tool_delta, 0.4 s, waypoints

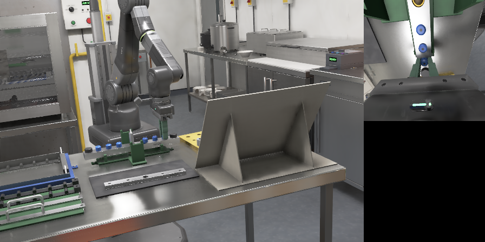R -103 460 1532, 0 100 0, -33 0 94, 18. Base. Camera 524, -2 26 97, 100 8 0

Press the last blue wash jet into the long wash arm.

R500500495500500500482 B500500500
